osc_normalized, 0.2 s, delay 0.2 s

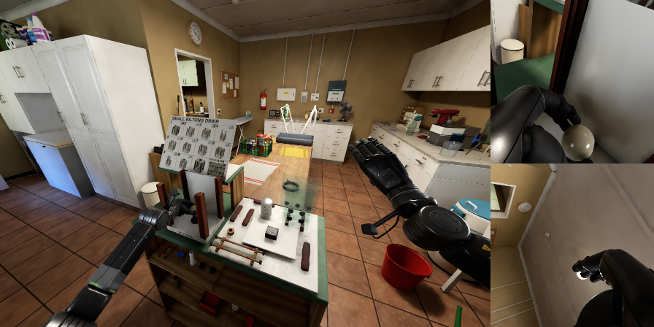R 609 -241 407, 98 -16 -7, 16 67 72, 96, tips 15 -12 123, 21 106 124, 4 106 125, -13 107 122, -28 104 102. L 629 386 96, 57 -51 -64, -67 -74 0, 43, tips 17 -17 124, 24 -74 125, 6 -74 125, -10 -43 56, -22 -42 51. Base. Head 12 24. Camera 83 20 605, 89 19 -41, 21 -98 0

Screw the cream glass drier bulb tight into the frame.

[0.000, 0.000, 0.000, 0.000, 0.000, 0.000, -1.00, 0.000, 0.000, 0.000, 0.000, 0.000, 0.000, 0.000, 0.000, 0.000, 0.000, 0.000, 0.000, 0.000, 0.000, 0.000, 0.000, 0.000, 0.000, 0.000, 0.000, 0.000, -0.19, 0.000, 0.000, 0.000, 0.000, 0.000, 0.000, 0.000, 0.000, 0.000, 0.000, 0.003, 0.012, 0.000, 0.001, 0.011, 0.000, 0.000, 0.000, 0.000, 0.000]
